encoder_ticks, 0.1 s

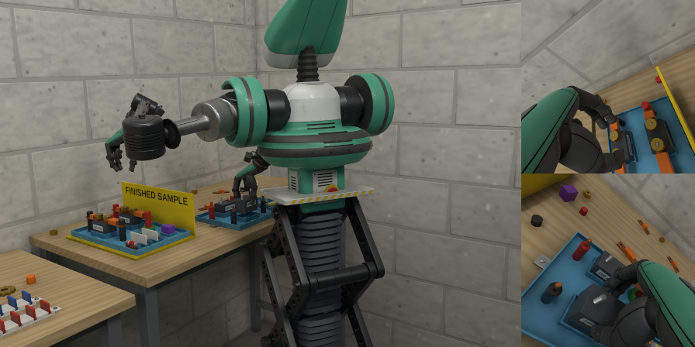R joints 66 17 -96 125 -155 85 -103, 284 108 75, 0 0 -100, 86 51 0, 38, tips 16 20 124, 24 73 126, 7 73 125, -10 42 56, -22 42 51. L joints 108 120 -96 134 58 -81 59, 313 499 223, 0 0 -100, -71 -71 0, 36, tips 15 -21 125, 23 -72 126, 7 -72 126, -10 -40 66, -22 -39 59. Torso joints 325. Base. Camera -1257 651 502, 91 -36 -20, -37 -93 -3
2794,2245,960,3468,283,3016,881,38,16,20,124,24,73,126,7,73,125,-10,42,56,-22,42,51,3277,3416,950,3576,2705,1128,2721,36,15,-21,125,23,-72,126,7,-72,126,-10,-40,66,-22,-39,59,325,0,0,2048

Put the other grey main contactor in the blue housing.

2792,2245,959,3471,280,3022,886,23,20,58,110,22,52,120,6,55,119,-11,43,56,-22,42,51,3277,3416,951,3577,2705,1128,2721,36,15,-21,125,23,-72,126,7,-73,126,-10,-40,65,-22,-39,60,325,0,0,2048
